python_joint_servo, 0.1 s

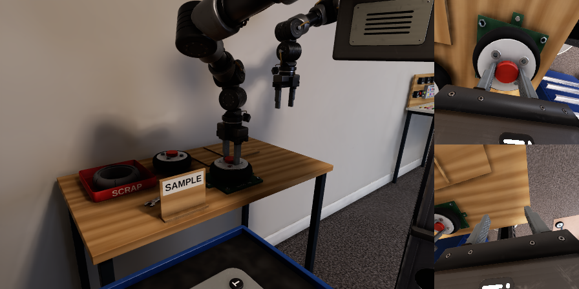R joints 95 44 -116 118 -68 -7 -3, 440 -300 1066, 0 0 -100, -26 -96 0, 70. L joints 73 1 -114 79 -63 -12 64, 464 37 917, 0 0 -100, -97 25 0, 44. Torso joints 947. Base. Camera -46 770 1255, 59 -75 -30, -79 -62 1
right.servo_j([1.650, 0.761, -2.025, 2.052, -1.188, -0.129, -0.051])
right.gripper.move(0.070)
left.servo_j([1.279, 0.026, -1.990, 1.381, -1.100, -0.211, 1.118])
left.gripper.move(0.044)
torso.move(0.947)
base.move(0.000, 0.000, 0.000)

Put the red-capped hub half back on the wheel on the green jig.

left.servo_j([1.275, 0.024, -1.991, 1.374, -1.096, -0.212, 1.115])
left.gripper.move(0.035)
